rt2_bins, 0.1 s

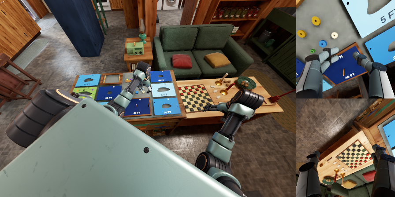R 544 -196 176, 16 0 -99, 0 100 0, 126, tips 0 -75 146, 12 74 147, -12 74 147. L 503 313 104, 0 0 -100, 0 -100 0, 34, tips 0 26 145, 12 -25 147, -12 -25 147. Base. Head 32 58. Camera 112 36 757, 45 28 -85, 53 -85 0

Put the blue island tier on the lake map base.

0 128 128 128 128 128 128 0 128 128 128 128 128 128 128 128 128 128 141 121 128 128 121 186 128 128 128 128 128 128 128 128 128 128 128 128 128 128
